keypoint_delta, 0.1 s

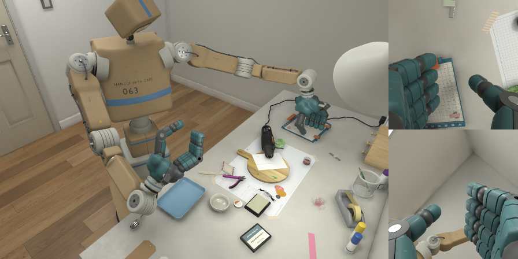R -24 500 664, 54 -65 54, 81 57 -12, 43, tips 0 -36 180, 43 33 184, 14 33 184, -14 33 184, -43 33 184. L 594 768 1074, 25 96 -11, -83 15 -54, 54, tips 0 42 180, 43 -39 184, 14 -39 184, -14 -39 184, -43 -39 184. Camera 1605, 0 59 81, 100 0 0

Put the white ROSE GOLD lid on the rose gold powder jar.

R500500500496498501504503499t500499500i500500500m500500500r500500500l500500500 L487497451490501500501501498t500501500i500500500m500500500r500500500l500500500
